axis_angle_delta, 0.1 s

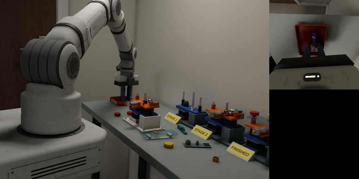R 616 403 20, -1 -1 -100, 100 -9 -1, 21. Base. Camera -233 -660 349, 63 75 -20, 77 -64 5

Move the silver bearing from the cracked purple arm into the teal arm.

position: 0.0 0.0 0.2; rotation: 0.00 0.00 -1.00 3.6; gripper: 0.0
